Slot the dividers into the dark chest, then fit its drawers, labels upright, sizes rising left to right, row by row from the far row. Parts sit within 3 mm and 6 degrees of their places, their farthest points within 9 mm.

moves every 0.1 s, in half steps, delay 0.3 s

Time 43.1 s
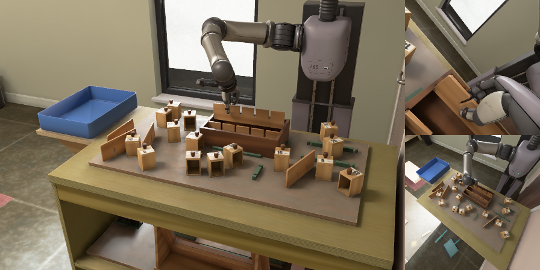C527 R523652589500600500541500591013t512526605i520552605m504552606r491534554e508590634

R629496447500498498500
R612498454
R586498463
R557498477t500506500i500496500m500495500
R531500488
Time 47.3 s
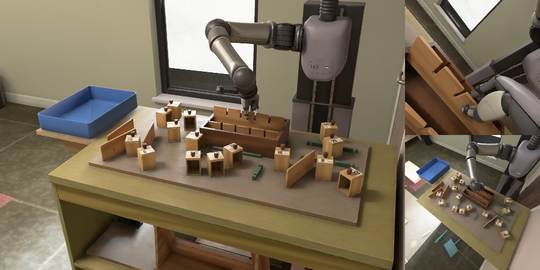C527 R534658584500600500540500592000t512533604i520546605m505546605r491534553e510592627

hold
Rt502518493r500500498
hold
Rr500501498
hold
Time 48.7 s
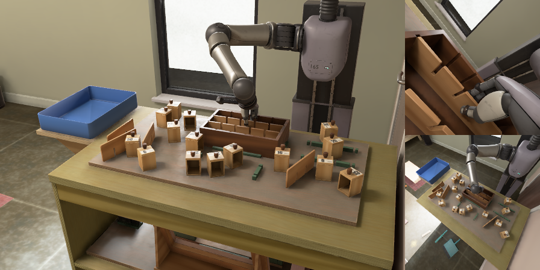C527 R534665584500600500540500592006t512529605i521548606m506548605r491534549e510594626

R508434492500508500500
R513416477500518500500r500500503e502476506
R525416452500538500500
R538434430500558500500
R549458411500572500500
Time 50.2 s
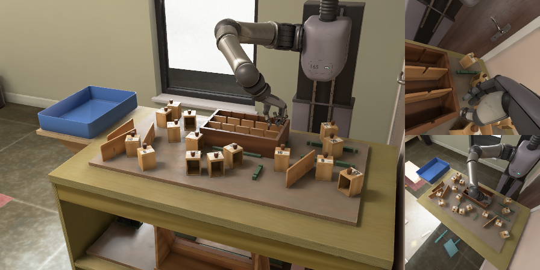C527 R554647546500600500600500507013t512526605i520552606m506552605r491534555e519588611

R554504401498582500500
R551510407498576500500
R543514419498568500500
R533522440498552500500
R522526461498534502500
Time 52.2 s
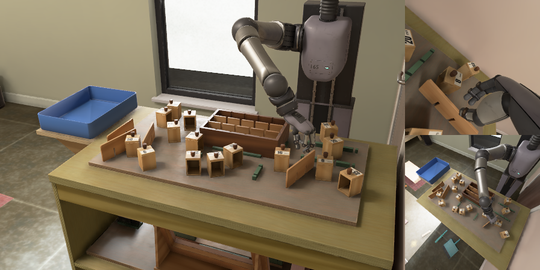C527 R568653517500600500573500432013t512526605i520552606m506552605r491534555e532584598

R502558502
R504550502
R504540500t500505500i500494500m500496500
R502526500m500495500
Rt500506500i500493499
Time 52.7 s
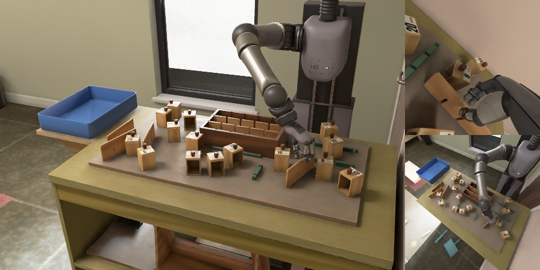C527 R568663517500600500573500432013t512526605i520552606m506552605r491534555e533590596

R502504502t500505500i500493499m500495500
Rt500501500i500498500m500495500
Rm500495500
Rt501507498i499497499m499499499
Rt501512496i499496498m499499498r500500498
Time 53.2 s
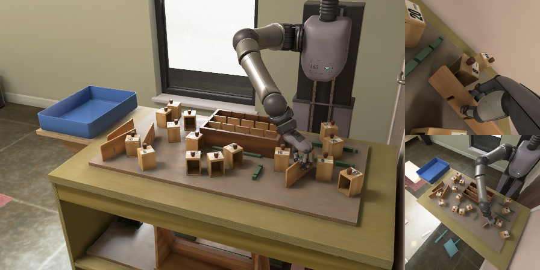C527 R568667517500600500573500432003t512531605i521546606m506546605r491534555e533592595

hold
Rt501510497i499495498m500497498r500500497
Rm500495498
Ri498494498r500500498
hold
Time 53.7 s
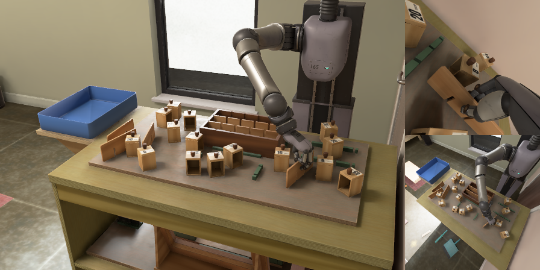C527 R568668517500600500573500432001t512532605i520546606m505547605r491534554e533592595

Rm499496498r500500498
hold
Rr500500498
R502500500
hold
Rr500501499
hold
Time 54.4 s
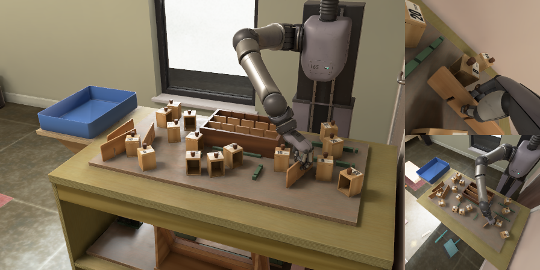C527 R568668517500600500573500432001t512532605i520545606m505546605r491534550e533592595

hold
R502488500
R502472500
R502442500
R500414502
R499388510
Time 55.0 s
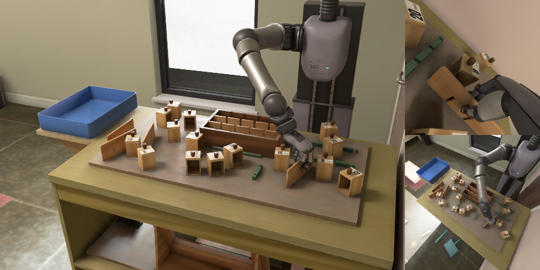C527 R568667517500600500573500432001t512532605i520545606m505546605r491535549e533592596

R493378522500498500500e482436539
R483396557500490500500
R471426590500484500500
R461460618500478500500
R455482631500476500500
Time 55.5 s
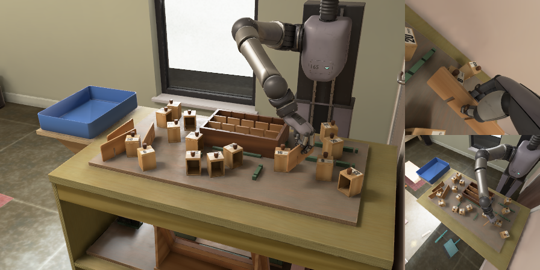C527 R568649518500600500574500432001t512532605i520545606m505546605r491535549e530580601

R454494637502476500500
R456498637502476500500
R456500637502476500500
R458502633502474500500
R461510620502476500500
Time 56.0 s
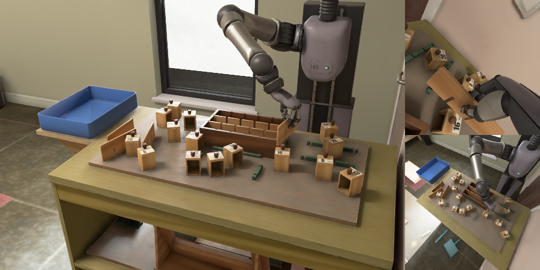C527 R559641542500600499583500444001t512532605i520545606m505546605r491535549e517576623

R468520602502480500500
R478530571500486500500
R488534543
R495526520
hold
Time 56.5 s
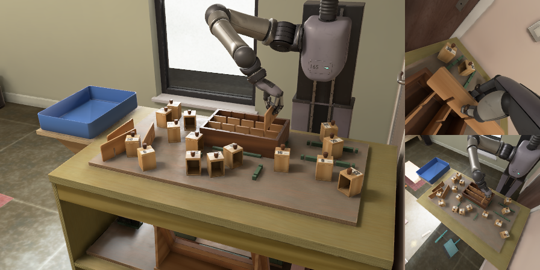C527 R551643566500600500590500457001t512532605i520545606m505546605r491535549e509581643

hold
R502500500502500500500
hold
hold
Rt500509497r500501499
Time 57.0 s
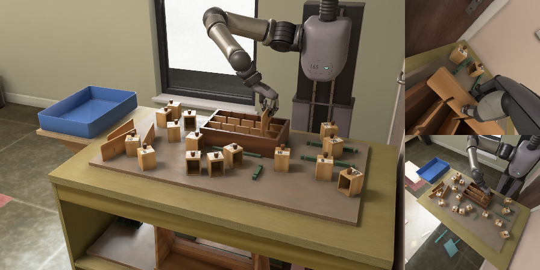C527 R550648570500600499591500459001t512532605i520545606m505546605r491535549e508583645

R502500500500502502500
R504506498500506504500e498504500
hold
R504506498
R504502498498502502500
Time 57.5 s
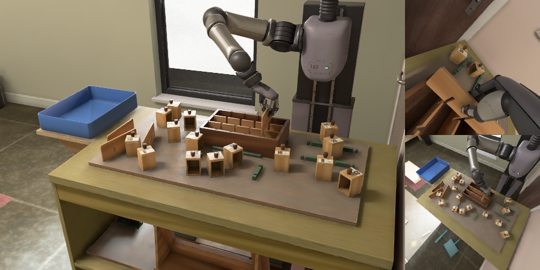C527 R550648570500600500591500459001t511532605i520545606m505546605r491536548e508583645

hold
hold
hold
R502498502500504500500
R502500502500508500500
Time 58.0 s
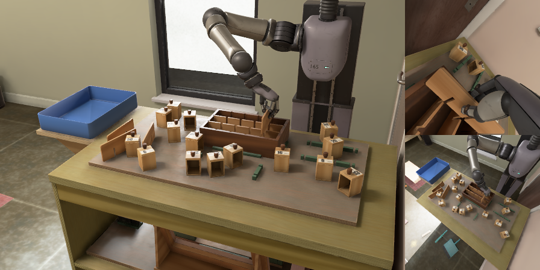C527 R550649570498600500590501457001t511532605i520545606m505546605r491536548e508583644

R502502502498508500500
R502506502496506500500
R502510502494502502500
R502510504494500502500
R504508504
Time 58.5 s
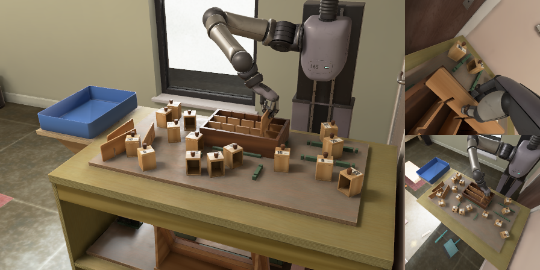C527 R550649570498600499589501454001t511532605i520545606m505546605r491536548e508583645

R504506502500500500500
R502508500506500498500
R500510496512500495500
R500508496
hold
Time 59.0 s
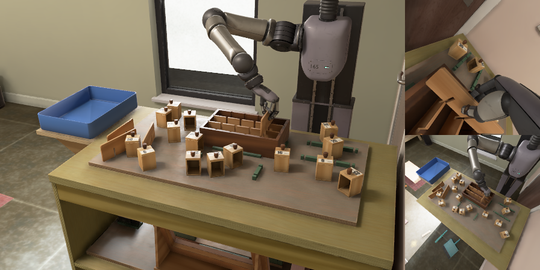C527 R550651570498600497588501453001t511532605i520545606m505546605r491536548e508584646

hold
hold
R502508500t502511497i499494498m500495498
R502518500500500502500t503516495i498491497m500492497
R502534500t503518493i498490496m500491496
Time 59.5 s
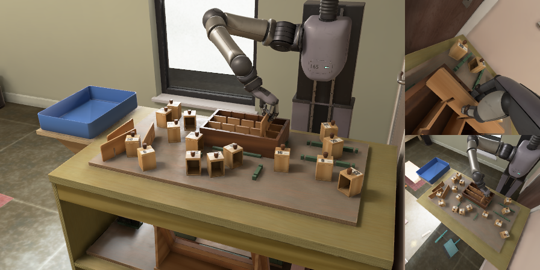C527 R550652570500600502588501453001t511532605i520545606m505546605r491536548e508584644

R502548500t503518493
R502558500r500500499
R502562502
R502556502
R502544502
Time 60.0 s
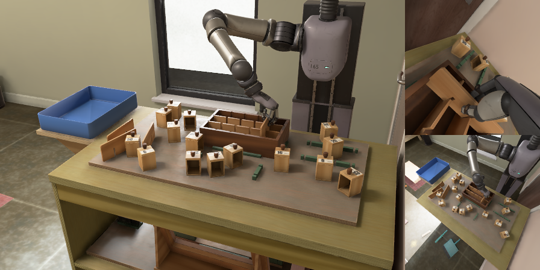C527 R550658570499600502588502453000t511532605i520544606m506545605r491536548e508585642

R502528502
hold
hold
R502506500500500500500
hold
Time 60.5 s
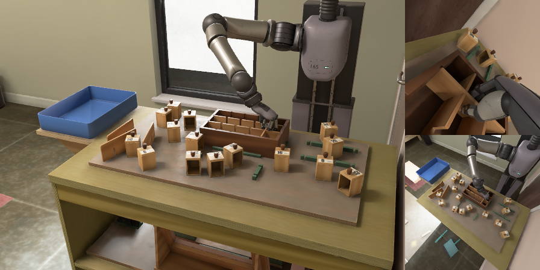C527 R550666570499600501588502453000t511532605i520544606m506545605r491536547e507588639

hold
R502504500t502510497i499496498m499496498
R502502500t500501500i500501500m500499500
R502500500t500499500i500502500m500502500
R502498500t500497500i500503500m500503500
R502494500t500497500i500504500m500504500
R502488500t501493499i500508500m500508500r500500502
R502474500t501495499m500506500r500498505
R500458498r500498506
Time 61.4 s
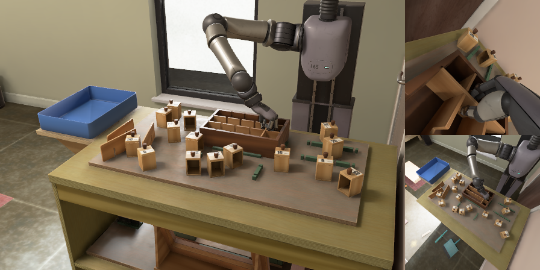C527 R550666570499600502588502453005t511529605i520546605m506548605r491536547e507588639

R493432490m499501500r500499505
R485412479r500500504
R463414450500498500500
R442434423500496500500
R424464398498494500500
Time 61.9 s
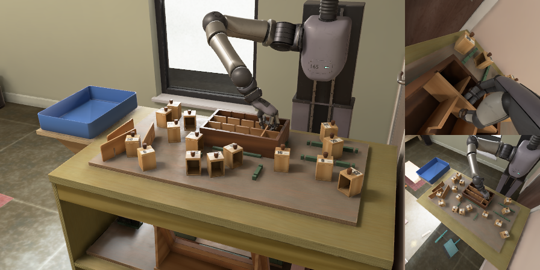C527 R550659569499600501588502453017t512524604i520554605m506554605r491534553e508585642

R417486389498494498500
R417498389498494498500
R424502396498494498500
R437502417
R454502439
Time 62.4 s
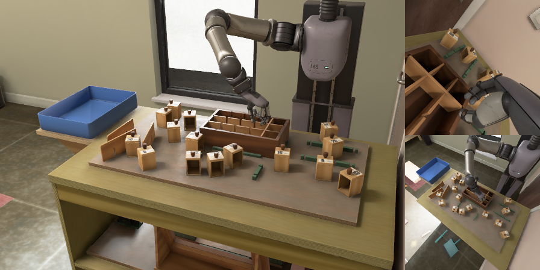C527 R536649553500600501590501456017t512524604i520554605m505554605r491534555e511584628

R474500465
hold
hold
hold
hold
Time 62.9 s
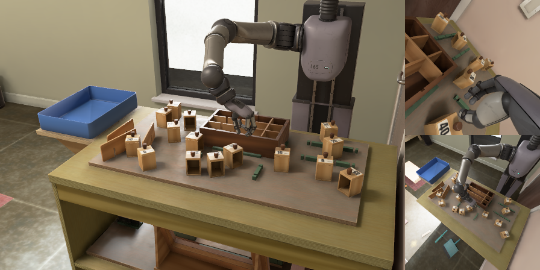C527 R525649538500600500591500458017t512524604i520554605m505554605r491534555e516589616

hold
B500495500
B500487500
R500498502500498500500 B500477500
B500468500
B500459500
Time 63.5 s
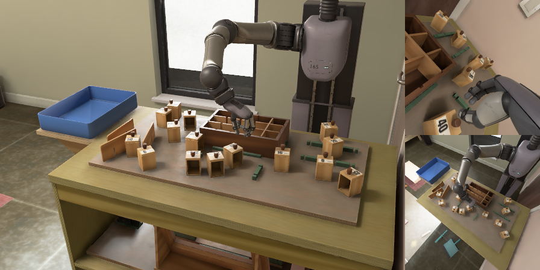C527 R524649539500600500591500458017t512524604i520554605m505554605r491534555e514589616

B500452500
B500445499
B499439499
B499433500
B500430500
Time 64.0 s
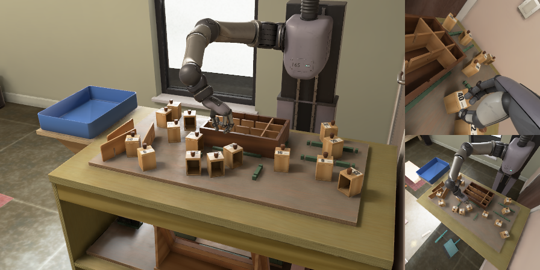C527 R504649547500600500591500458017t512524604i520554605m505554605r491534555e494589625

R500498502 B500428499
B500427499
B500426500
B500428500
B500431500
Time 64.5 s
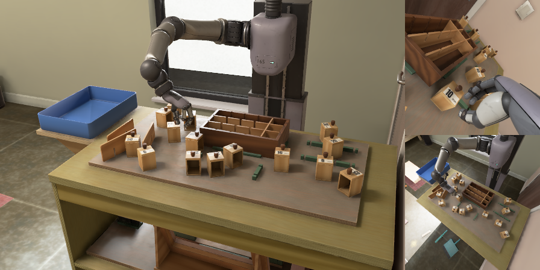C527 R470649562500600500591500458017t512524604i520554605m505554605r491534555e461589639

B500435499
B500440499
B500446500
B500453500
B500461500
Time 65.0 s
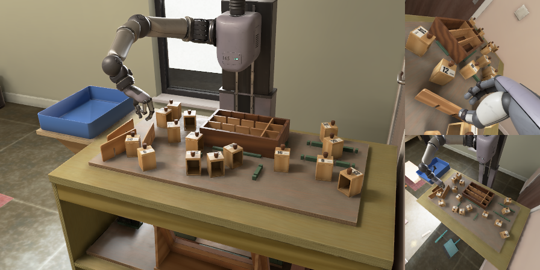C527 R437649576500600500591500458017t512524604i520554605m505554605r491534555e429589653

B500470499
B500479500
B500489500
hold
hold
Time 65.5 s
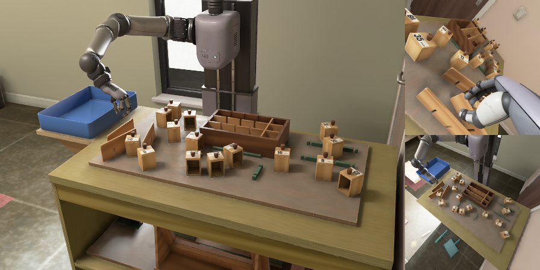C527 R420649584500600500591500458017t512524604i520554605m505554605r491534555e412589661

hold
hold
hold
R500510500
R502524496
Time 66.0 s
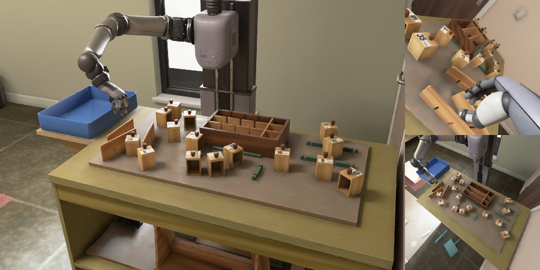C527 R420649584500600500591500458017t512524604i520554605m505554605r491534555e411589661

R500546492
R497562488
R497570490
R500570494498500500500
R502560498
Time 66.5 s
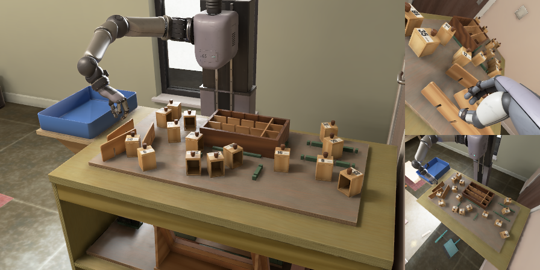C527 R419655583500600500591500458017t512524604i520554605m505554605r491534555e411592659

R502548502t500503500i500495500m500496500
R502530502t500504500i500494500m500495500
R502516502i500494500m500495500
Rt500504500i500494500m500495500
Rt500503500i500494500m500495500
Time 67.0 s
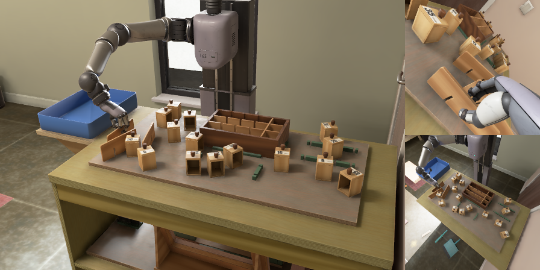C527 R419667582500600500591500458012t512526604i520551606m505551605r491534555e412598656

Rt500504501i500494500m500495500
Rt500502500i499496499m500495500
Rt501504499m500499499
Rt501508497i498497498m500499498r500500498
hold
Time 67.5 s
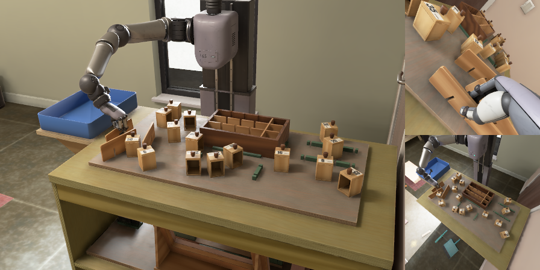C527 R419668582500600500591500458003t512529605i521544606m505545606r491534555e412598656

Rt501509497i499494498m500496498r500500498
Rt501507498r500500498
Rr500500498
Rm499495498r500500498
hold
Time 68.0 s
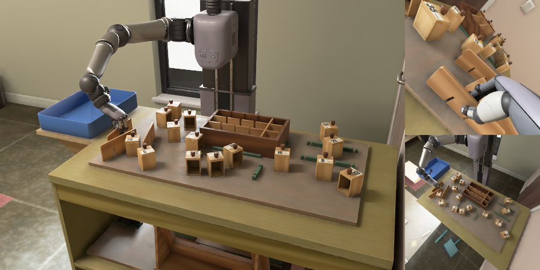C527 R418668582500600500591500458001t512531604i520544606m506545605r491534553e412599656

Rt501508498r500500498
R504498500
hold
R504496500i499496499m500496499r500501499
hold
hold
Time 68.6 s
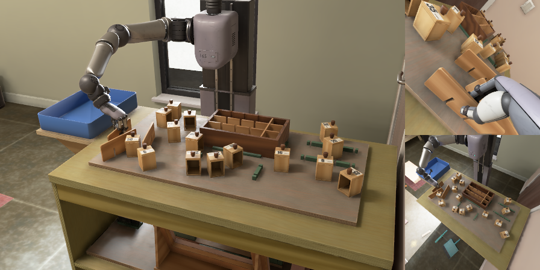C527 R419668582500600500591500458001t512530605i520543606m505545605r491534550e412599656

hold
R502484502
R502468502
R502438502
R504412502
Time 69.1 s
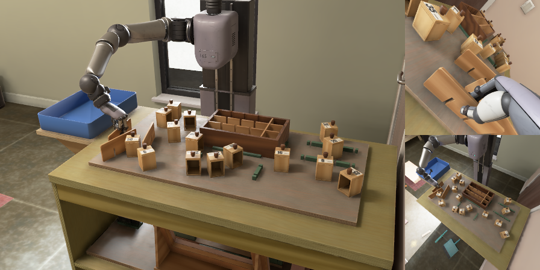C527 R419668582500600500591500458001t512530605i521543606m506545606r491535549e412598656

R514386499
R530378500
R566398498
R602430496e509452510
R632464494e514460499
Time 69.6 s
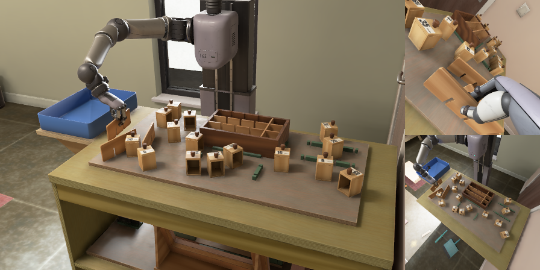C527 R419653582500600499591500458001t512530605i521543606m506545606r491535549e412589659

R644484494t502508497r500501499e519468487
R648494494e525472479
R648496496
R650498495
R650498495
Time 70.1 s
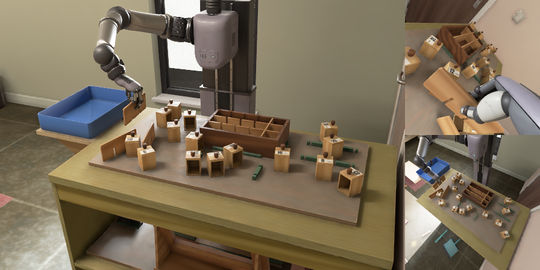C527 R441642581500600500591500458001t512530604i521543606m506545606r491535548e415580659

R650500495500498500500
R650498493
R648498494
R648500494
R648500496
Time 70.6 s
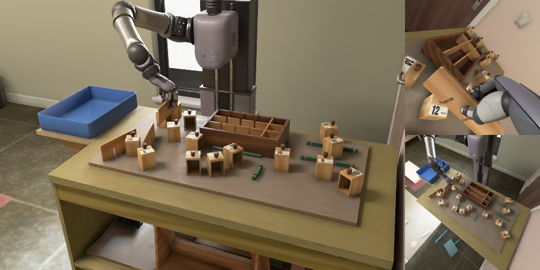C527 R471641579500600500591500459001t513530604i521543606m506545606r491536548e425574651

R648500496
R648498496
R648498494
R648498494
R646502494
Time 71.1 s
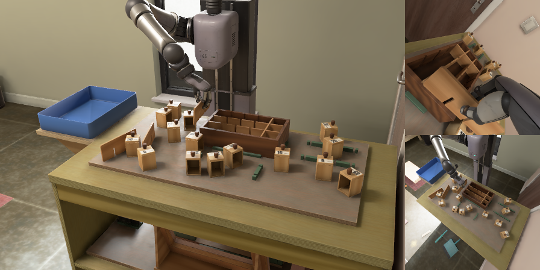C527 R500642577500600500591500459001t513530604i521543606m506545606r491536548e442570641

R634510494
R616520497
R580528499
R548532499
R522524501
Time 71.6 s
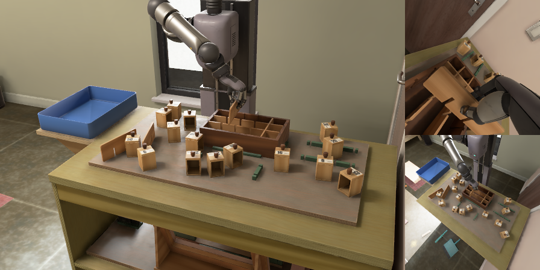C527 R529642576500600500591500459001t513530604i521543606m506545606r491536548e464571634

R508514500500498500500
hold
hold
hold
Rt502508498m499495497
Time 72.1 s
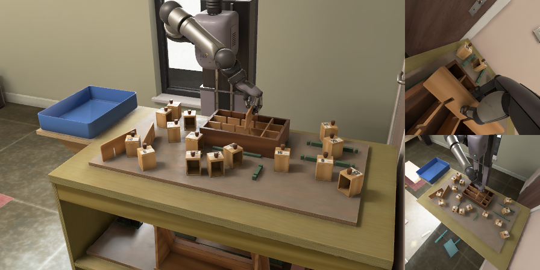C527 R538647575500600500591500459001t513530604i521543606m506545606r491536548e469574632

hold
R498500502
hold
hold
hold
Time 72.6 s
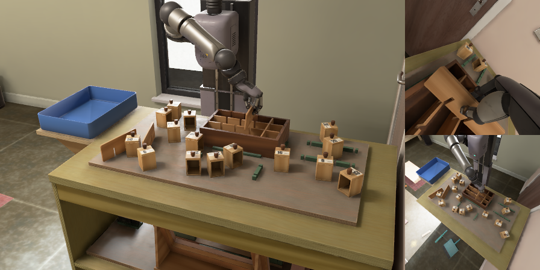C527 R538647575500600500592500460001t513530604i521543606m505544605r491536548e469575632

hold
R502502498498504492500
R504504496495506486500
hold
R504500498498502492500i498495498m500497498
R502498500
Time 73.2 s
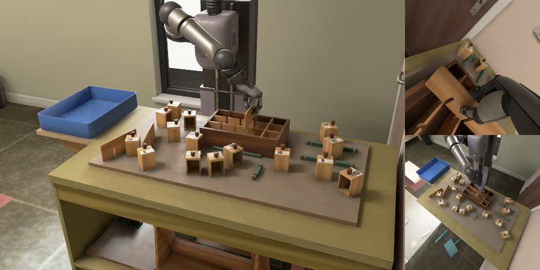C527 R537648575502600499591498459001t513530605i521544606m505544605r491536548e467575632

R502498502500500498500
hold
hold
R502500502500502502500
R504504502
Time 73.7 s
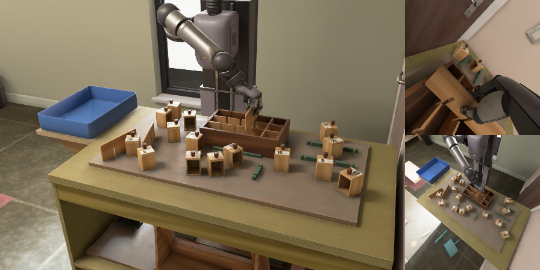C527 R538648574506600498590493458001t513530605i520544606m505544605r491536548e466576631

R504506502498502504500
R502510502
R502510504494500504500
R502512504
R502508504
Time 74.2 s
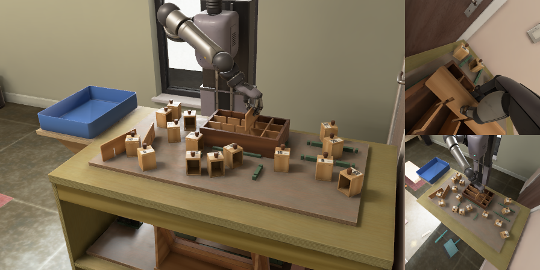C527 R538649575505600498590494457001t513530605i520544606m505544605r491536548e467575632

R502506504500500500500
R500506502506500498500t501509498
R500508498510500495500
R500508498
R500506500506500498500
